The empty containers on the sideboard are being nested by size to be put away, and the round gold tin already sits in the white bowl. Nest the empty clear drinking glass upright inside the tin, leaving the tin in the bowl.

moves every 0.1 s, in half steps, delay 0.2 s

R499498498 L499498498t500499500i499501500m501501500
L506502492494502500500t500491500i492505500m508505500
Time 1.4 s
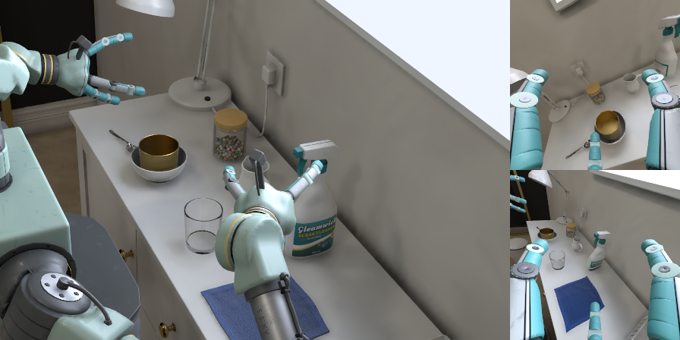C534 R525701525519532593592528472142t500418647i571541647m429541647e529723416 L451714641589525538541490409142t500582647i571459647m429459647e355753608

L514510487485506501500t500488500i490506500m510506500
L531522472470512500500t500489500i490505500m510505500
L546532463454518501500t500492500i497502500m503502500
L559536450443522505500i496502500m504502500
L563536444433524508500t500503501i495503501m505503501
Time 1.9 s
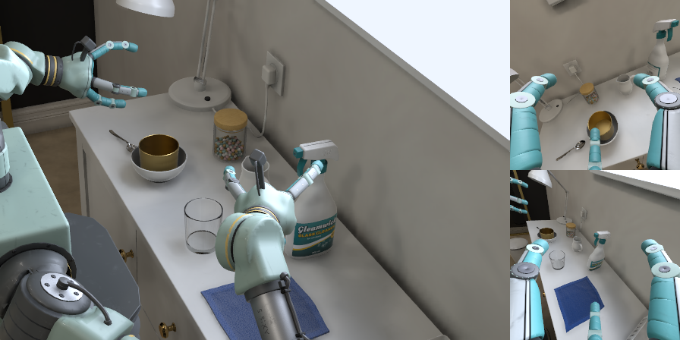C534 R525701525519532593592528472142t500418647i571541647m429541647e529723416 L454717639591528531537481409123t500569647i560465647m440465647e355752609

L565536437430522512500t500495501i484509501m516509501e516438552
L564536435429522516500t500499500i500500499m500500499e523434553
L565540431429520521500t500491500i490506500m510506500
L565544426430520524500t500501499i507496499m493496499
L559546431436516524500t500502499
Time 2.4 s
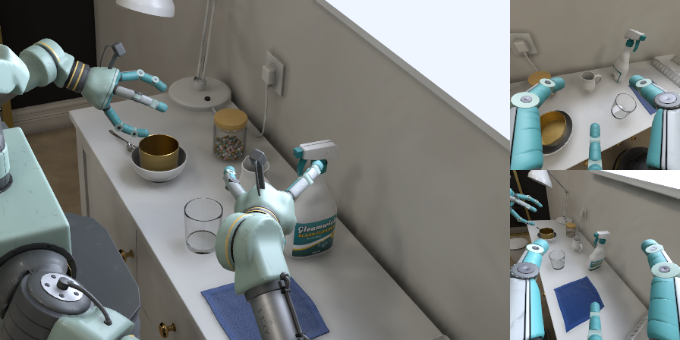C534 R525701525519532593592528472142t500418647i571541647m429541647e530723416 L468725626591543500527442423107t500565648i552470647m448470647e357742618

L549544439448512522500
L541542448459510521500e527414541
L536542451464510519500e533408539
L532542457468508517500
L529544462472506516500
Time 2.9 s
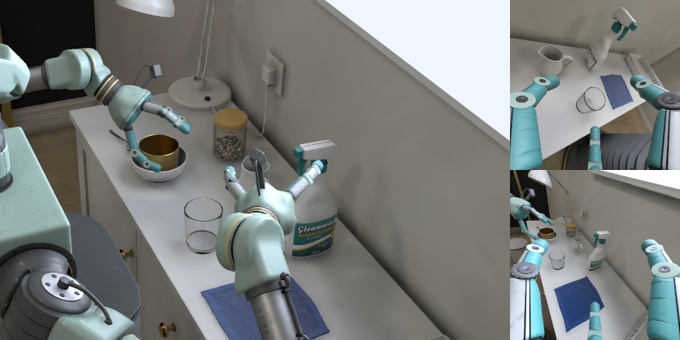C534 R525701525519532593592528472142t500418647i571541647m429541647e530723416 L479735613581551471532420448115t500566647i557467647m443467647e363726628

L525546464474504517500
L527546461476506517500
L526546459478506516500
L525542462482506515500
L517532471487504511500
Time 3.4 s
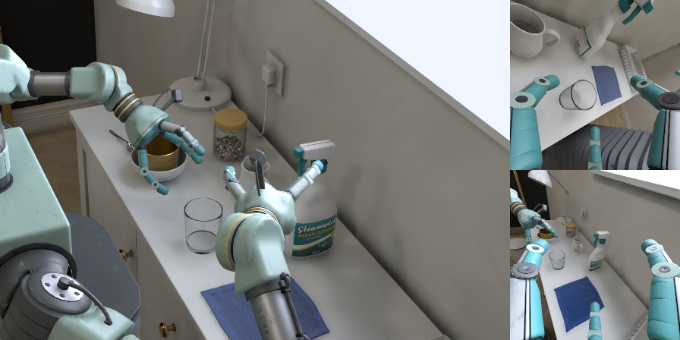C534 R525701525519532593592528472142t500418647i571541647m429541647e530723416 L486745605573553458540416464116t500566647i557467647m443467647e371721632

hold
hold
hold
hold
L499498498
L501500497
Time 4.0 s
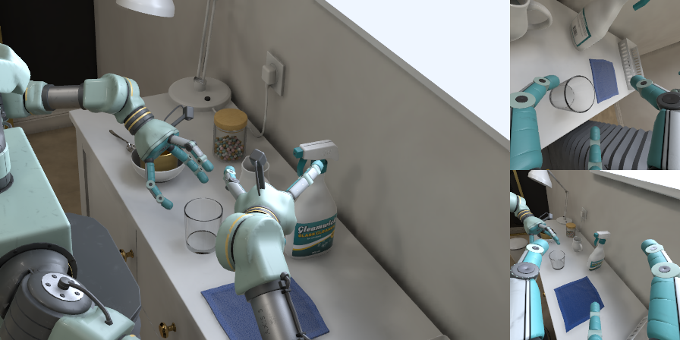C534 R525701525519532593592528472142t500418647i571541647m429541647e530723416 L488750600569554452544416469116t500566647i557467647m443467647e378729632

L506508494
L513518489
L521530482
L527540480498500501500
L529544479
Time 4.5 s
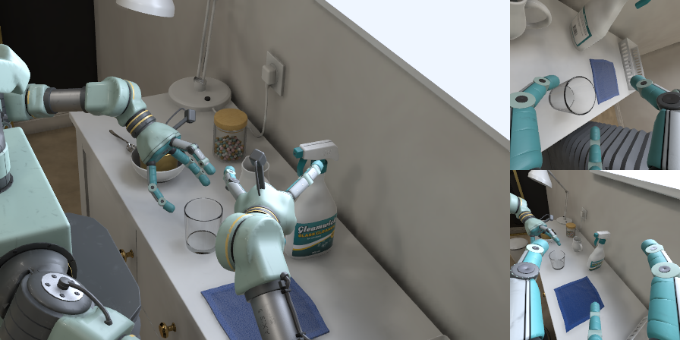C534 R525701525519532593592528472142t500418647i571541647m429541647e530723416 L490752599569554452544416469116t500566647i557467647m443467647e379731632

L525544481
L519536483
L512528487
hold
hold
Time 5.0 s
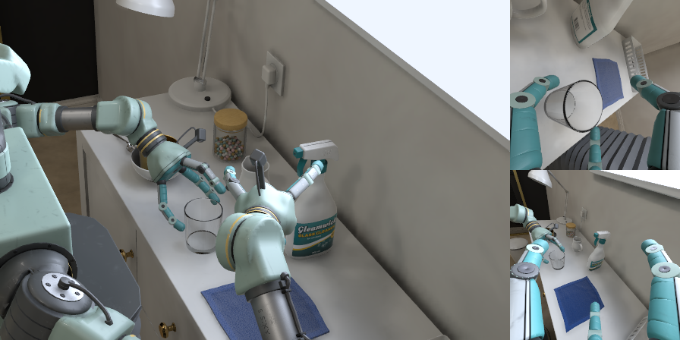C534 R525701525519532593592528472142t500418647i571541647m429541647e530723416 L495761596569554451544416470116t500566647i557467647m443467647e385739630

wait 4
L497496497
L497494497
hold
hold
hold
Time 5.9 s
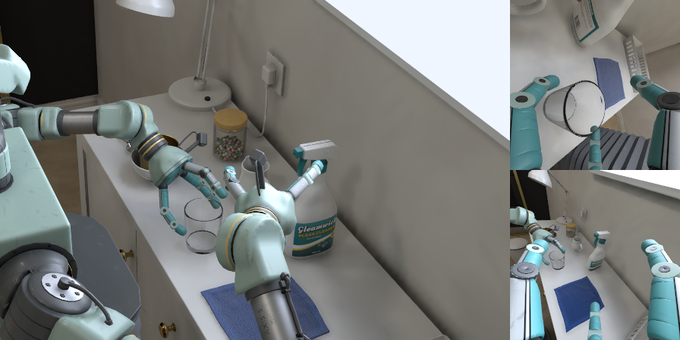C534 R525701525519532593592528472142t500418647i571541647m429541647e530723416 L496763595569554451544416470116t500566647i557467647m443467647e386741629

Li496502500m504502500
Li486508501m514508501
hold
Li494503503m506503503
Li495503503m505503503
Li495503503m505503503
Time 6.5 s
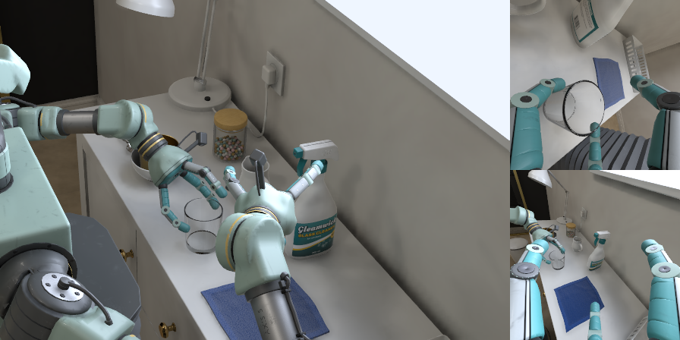C534 R525701525519532593592528472142t500418647i571541647m429541647e530723416 L496762595569554451544416470100t500566647i547473648m453473648e386740629

Li493504502m508505502
Li492504502m509505501
Li491504501m511505500
hold
Lm510503500
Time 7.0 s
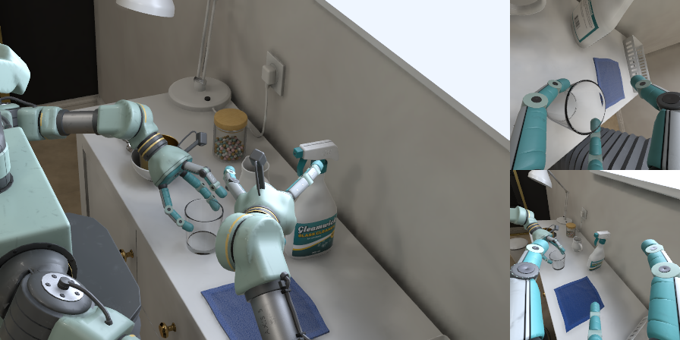C534 R525701525519532593592528472142t500418647i571541647m429541647e530723416 L496762595569554451544416470095t500566647i545475651m456476651e386740629

hold
hold
L497482499
L497466499
L496442501e506478511
L495424504500498500500e507470514
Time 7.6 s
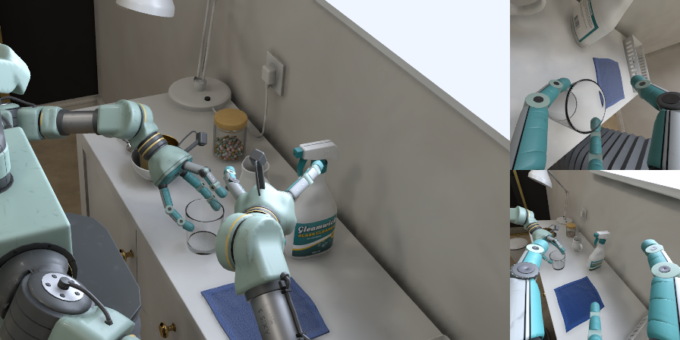C534 R525701525519532593592528472142t500418647i571541647m429541647e530723416 L496762595569554451544416470095t500566647i545476652m457476652e386740629

L490404514500496500500
R497498497 L484394527500494500500
L474396547500488500500
L465408563499482498500
L456426581501476497500
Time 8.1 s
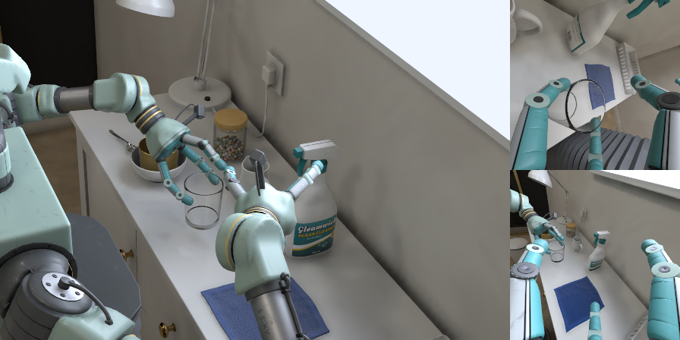C534 R525701525519532593592528472142t500418647i571541647m429541647e529723416 L494745598570554453545416471095t500566647i545476652m457476652e386732633

L449444592500474500500
L446462601500472500500
L445474604500474500500
L447484603500474500500e440334481
L450490600502474499500e456362477
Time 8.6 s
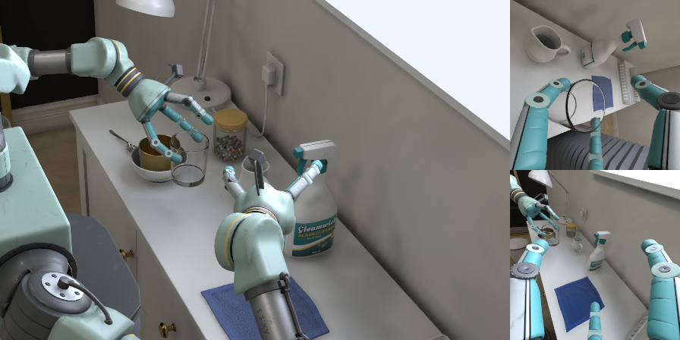C534 R525701525519532593592528472142t500418647i571541647m429541647e529723415 L485733617577554466549416479095t500566647i545476652m457476652e372713634

L453494590502476499500e467414478
L459496578502482499500e475456483
L467498558500488500500
L476498540500492500500
L486498520
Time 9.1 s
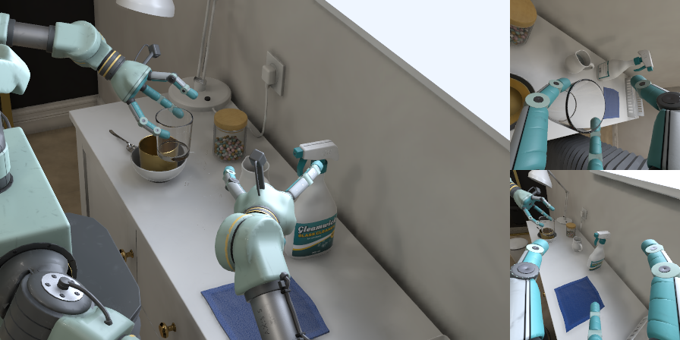C534 R525701525519532593592528472142t500418647i571541647m429541647e529723415 L476732636582553478552415487095t500566647i545476652m457476652e362688630

L492496507
hold
hold
hold
hold
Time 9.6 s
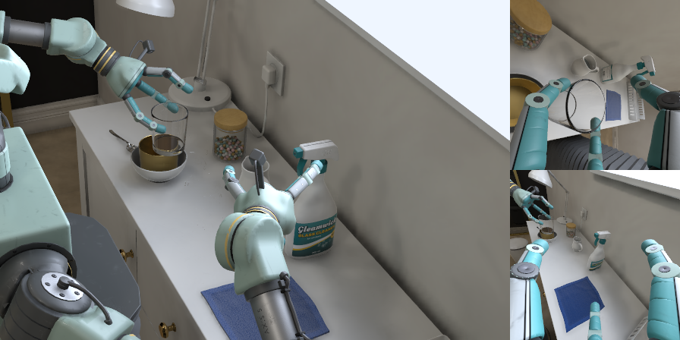C534 R525701525519532593592528472142t500418647i571541647m429541647e530723416 L474732640582553481552415488095t500566647i545476652m457476652e360686629

hold
L498496494
hold
hold
hold
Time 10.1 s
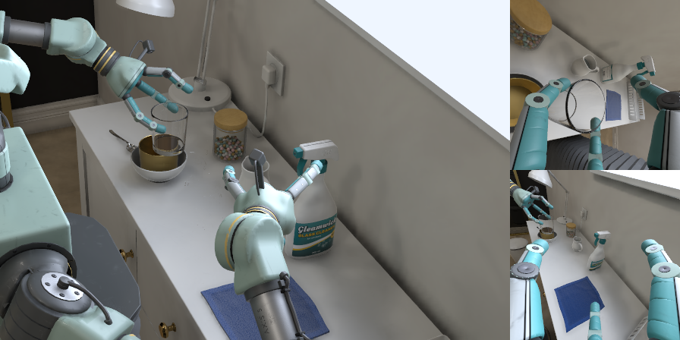C534 R525701525519532593592528472142t500418647i571541647m429541647e530723416 L474732640582553481552415488095t500566647i545476652m457476652e360686629

L492496507
L488496521
L480496539
L475498551
L472500559e499530504
L472504560
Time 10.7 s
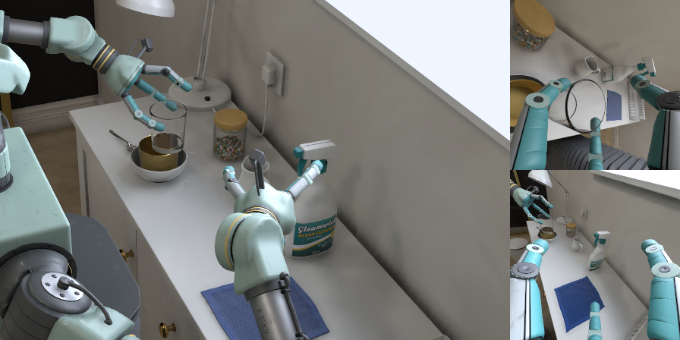C534 R525701525519532593592528472142t500418647i571541647m429541647e529723416 L473732643582553480552415488095t500566647i545476652m457476652e360687629

L475512551
L481520536
L488528519
L494528506
L496530499
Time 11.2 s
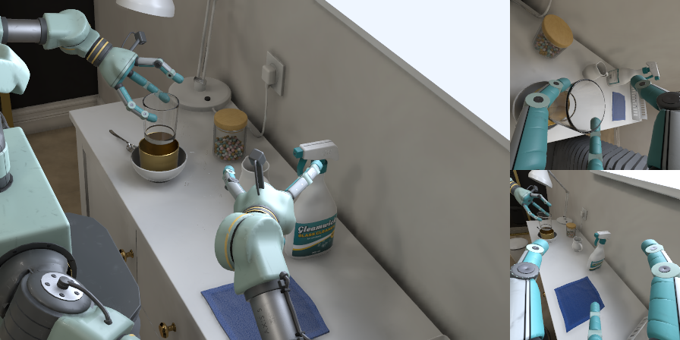C534 R525701526519532593592528472142t500418647i571541647m429541647e530723416 L468734655582553480552415488095t500566647i545476652m457476652e360691630

L497532499
L497538499
L497544497
L497548497
L497550497
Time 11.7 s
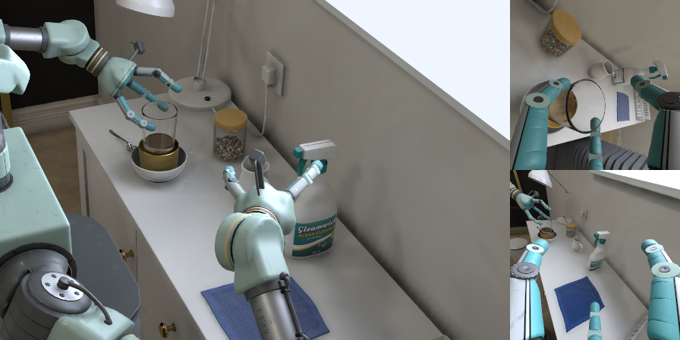C534 R525701525519532593592528472142t500418647i571541647m429541647e529723415 L468742656582553480552415488095t500566647i545476652m457476652e361694630

L499548496
L499544496
L499534496
L497524497
L497512497
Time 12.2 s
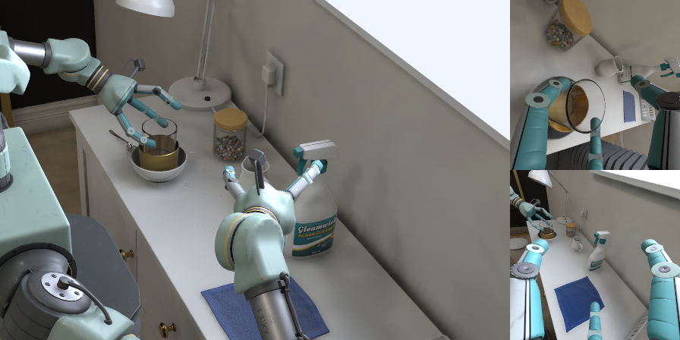C534 R525701525519532593592528472142t500418647i571541647m429541647e529723415 L467753656582553480552415489095t500566647i545476652m457476652e363698631

hold
hold
hold
hold
Li509495500m490494500
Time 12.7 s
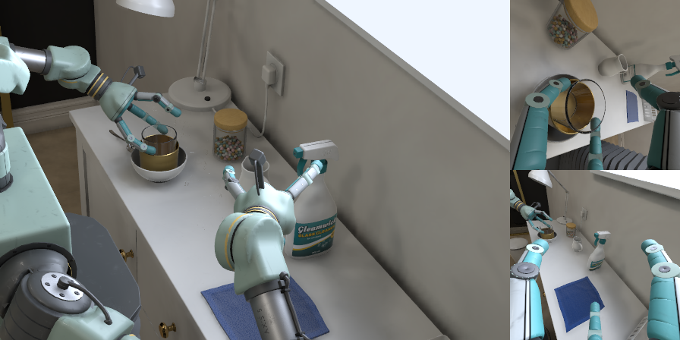C534 R525701525519532593592528472142t500418647i571541647m429541647e529723415 L467756656582553481552415488095t500566647i545476652m457476652e363700632

Li513492498m486492498
Li514492498m486492498
L499500498i510494497m489493497
Li504497497m495496497
Li503497497
L499496496i501498498m499499498
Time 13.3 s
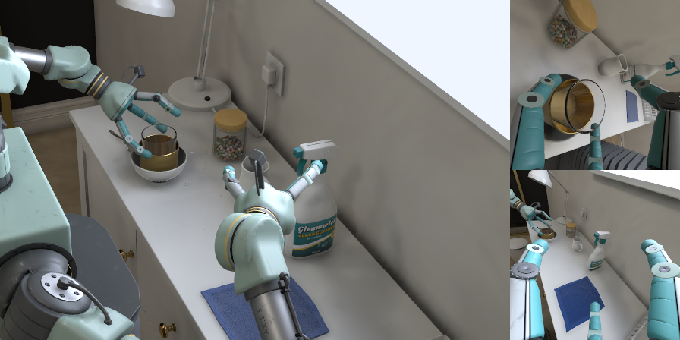C534 R525701525519532593592528472142t500418647i571541647m429541647e529723416 L467756656582554481552416488116t500566647i559468650m443468650e363700632

Li499499498m500500498
Li498501499
hold
hold
L495484498
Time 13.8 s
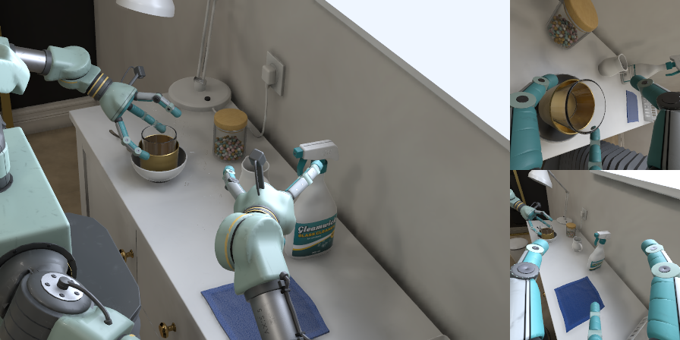C534 R525701525519532593592528472142t500418647i571541647m429541647e530723416 L467756656582553481552415488118t500566647i559466647m442466647e363700632

L491470499
L484450501e483488493
L473434503e475482490
L462422507e467482484
L452414508
L448418510
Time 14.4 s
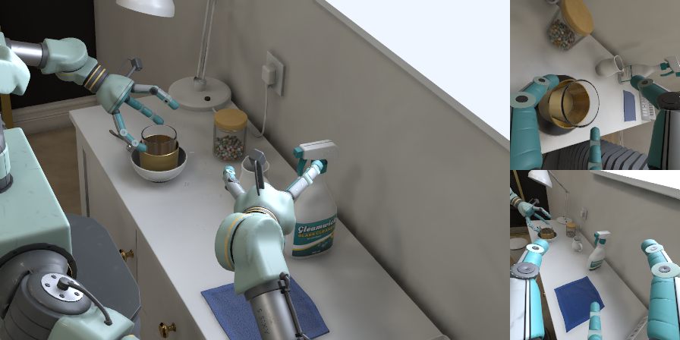C534 R525701525519532593592528472142t500418647i571541647m429541647e530723416 L465750657582553481552415488117t500566647i558467647m442466646e360698630

L448424508e468484481
L454438508e473494484
L464452506e482502489
L475472502e492504496
L487484500
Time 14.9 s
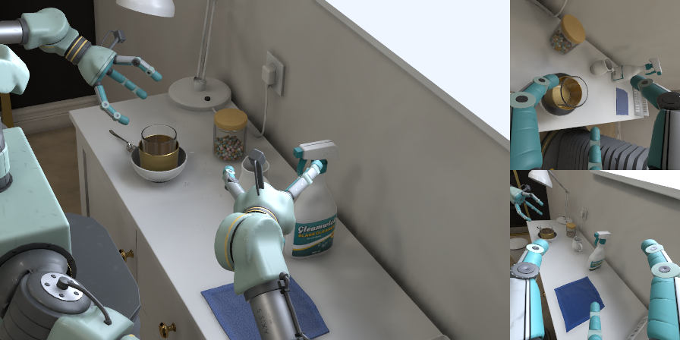C534 R525701525519532593592528472142t500418647i571541647m429541647e529723416 L455734659582553481552415488117t500566647i558467647m442466646e353693626

hold
hold
hold
hold
hold
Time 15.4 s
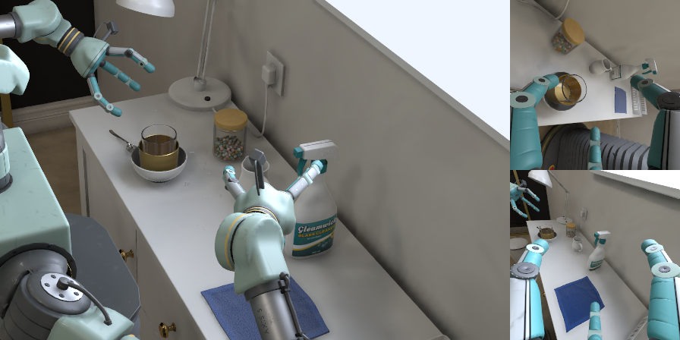C534 R525701525519532593592528472142t500418647i571541647m429541647e530723416 L452731660582553480552415488117t500566647i558467647m442466646e351694625

hold
hold
hold
hold
hold
